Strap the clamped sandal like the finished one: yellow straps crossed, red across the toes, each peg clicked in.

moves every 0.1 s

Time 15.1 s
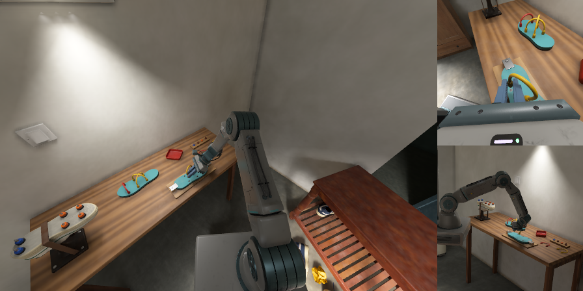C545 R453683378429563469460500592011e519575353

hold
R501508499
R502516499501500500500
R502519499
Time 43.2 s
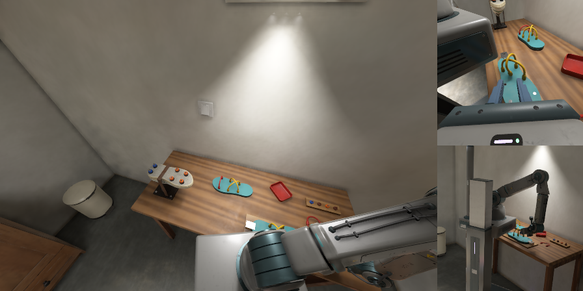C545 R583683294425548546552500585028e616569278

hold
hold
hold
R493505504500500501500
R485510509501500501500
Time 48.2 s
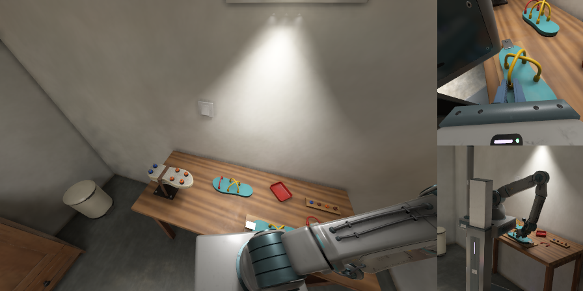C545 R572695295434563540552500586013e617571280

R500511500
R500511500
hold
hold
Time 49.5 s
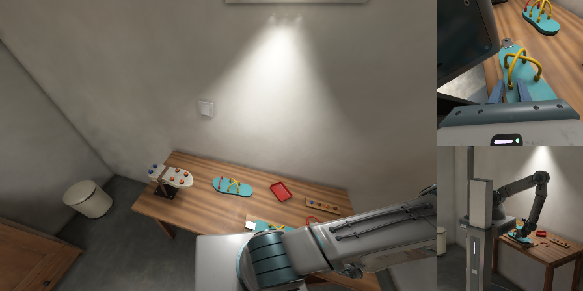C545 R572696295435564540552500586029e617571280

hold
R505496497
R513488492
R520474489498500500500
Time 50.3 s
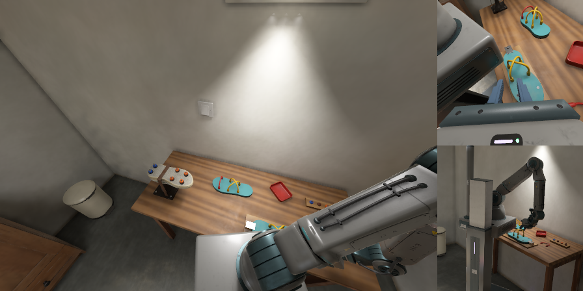C545 R584671290433568529553517583029e600551286

R521439505474505505500
R522441507472506503500e449468513
R523443509469507501500e454474509
R524447511467509498500
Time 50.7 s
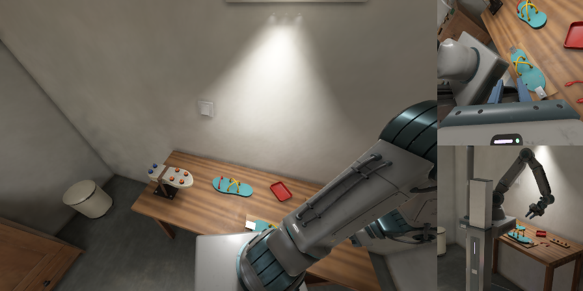C545 R593647293432573507560549564029e580537292

R526451513466510494500
R528460515465512490500
R530469516465513486500
R531483517467515482500
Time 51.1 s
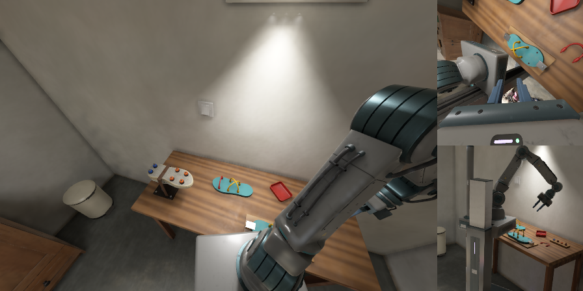C545 R604631299443580481576560525029e568533297

R532497518470516478500
R532513518475518475500
R532529518479519473500
R531544516484518474500
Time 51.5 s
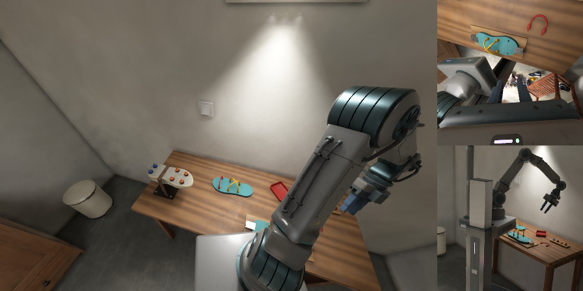C545 R617638306465586464594532486029e567537309

R528555514488516477500
R524561511493514480500e514531536
R521564509496512483500e517533532
R517566507498509487500e520537529
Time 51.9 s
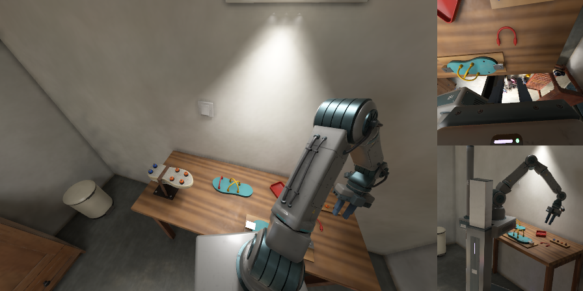C545 R626659310479589460594508467029e572550324

R514567506499506492500
R510563504500503495500
R507554501
R503541501
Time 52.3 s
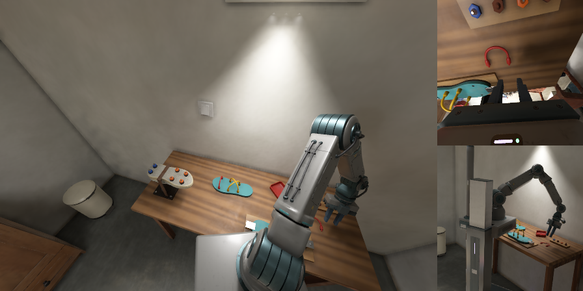C545 R631686312484590460592500462029e581566334

R501529501
R500518500
R500508500
hold
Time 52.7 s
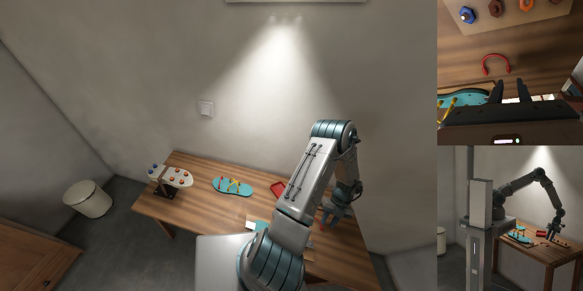C545 R631692312484591461592500462029e584572336

hold
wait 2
R500502500497500502500
R500505501493500503500
R501510503489499504500
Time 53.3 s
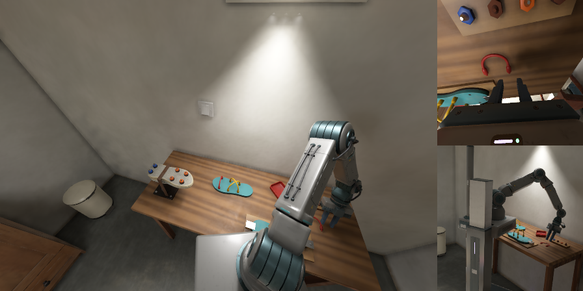C545 R631693313482588457592500462029e584575338

R500513503488499505500
R500516502488500505500
R500518501490500505500
R499518500493500503500
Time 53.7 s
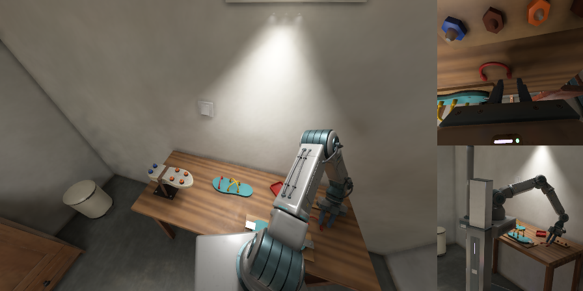C545 R631699314477579443593500462029e585589344

R498516498496500502500
R498511497
R499507497
hold
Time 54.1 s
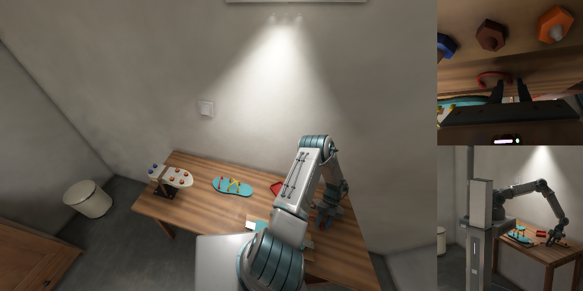C545 R630704313475576440593501462029e586594345

hold
hold
R499501499500500500471
hold
hold
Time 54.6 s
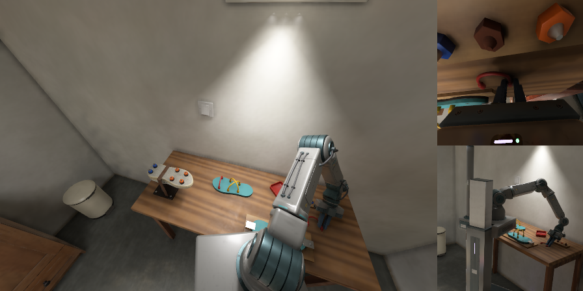C545 R630704313476577440593500462012e586594345

R499501500
R499494500
R498482500
R496466499503497504500e497466490
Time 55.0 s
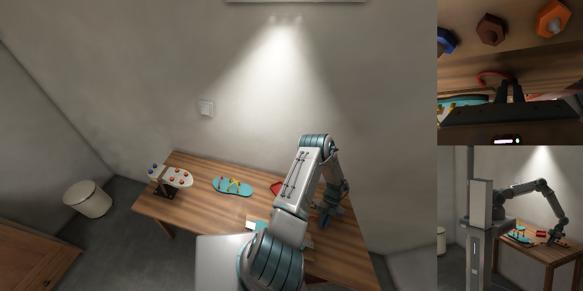C545 R630702312475577441593500462011e585592344

R491454499509493512500
R487451498515489519500
R484456496520486524500
R481464496523483526500
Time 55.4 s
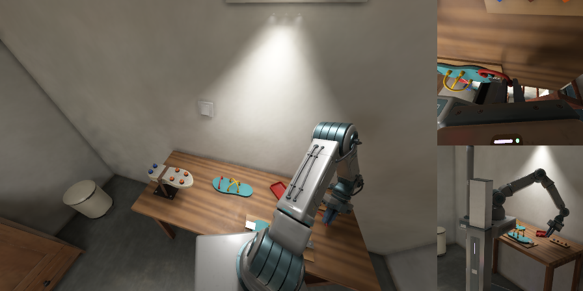C545 R625684312466580451594527479011e587572334

R480471496525482525500
R479477496527482523500
R478481497528482522500
R479485496530482520500
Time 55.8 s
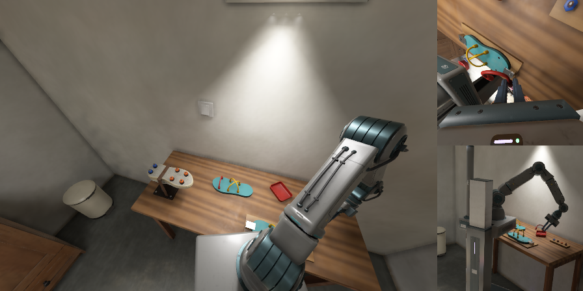C545 R617673310450581470581556518011e592558317

R479488497531482518500
R478491496533483516500
R477495496534483514500
R477498496535484512500
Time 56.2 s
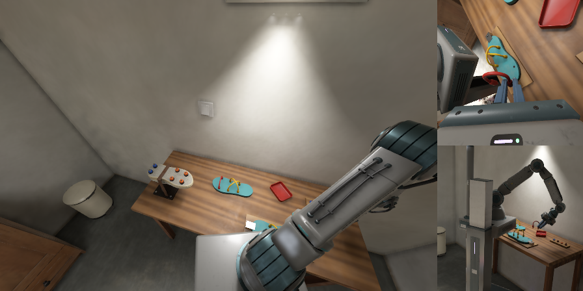C545 R608670308437577492558553562011e597553301

R476502497535484510500
R476507497536485508500
R475513497537485506500e523511461
R477520497532488504500
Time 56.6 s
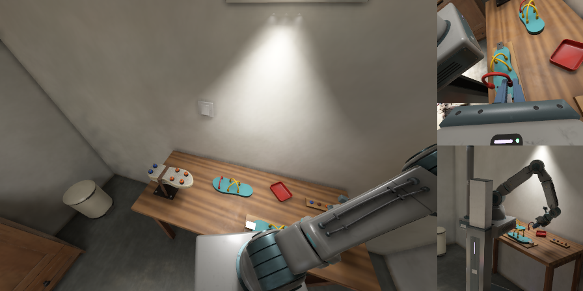C545 R598672307428568514536520591011e604554287

R480527498522493502500
R484529499511496500500
R490525500
R496517500501500499500
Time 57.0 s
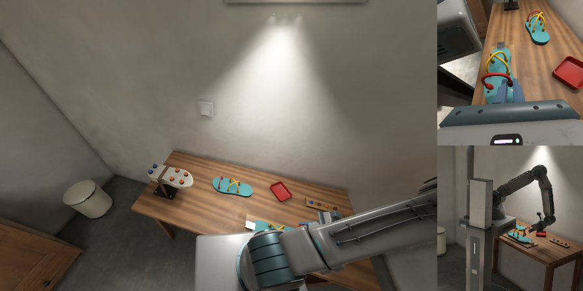C545 R592683307426563522529500596011e612563281

R499508500
R500502500500500500500
hold
hold
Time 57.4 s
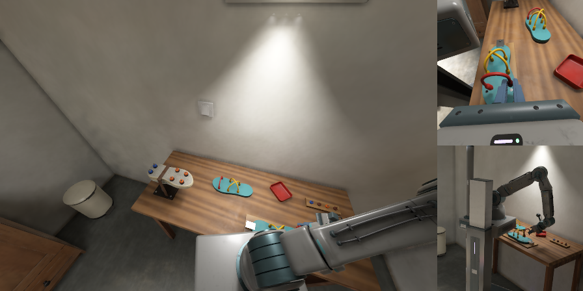C545 R592685307426563522529500596011e613565281

hold
R500507499
R500515499
R500518500
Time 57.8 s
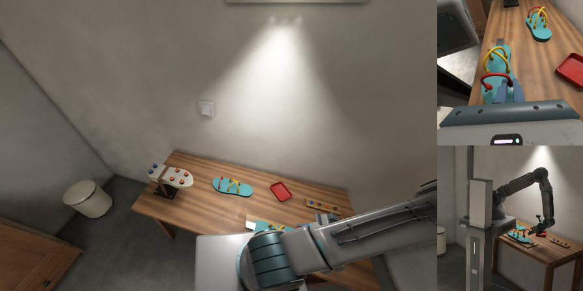C545 R592688306426563522529500596011e615567281

R501515500
R499513500
R497512500
R498509501
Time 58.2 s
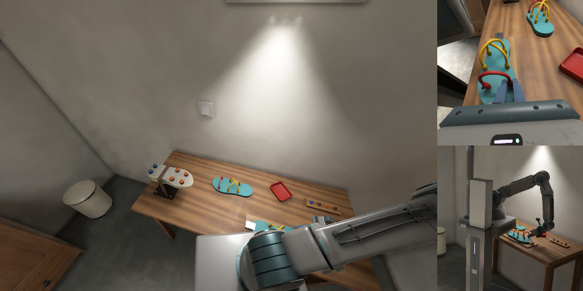C545 R591694307426563522529500596012e617572282

R500506501
R500506500
hold
hold
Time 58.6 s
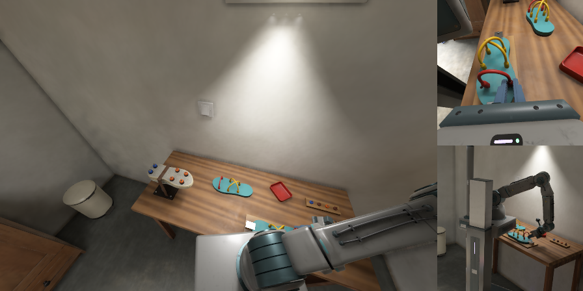C545 R592695307425563523529500596012e618573282

hold
R499507500
R499511500
R499512500
R499511500
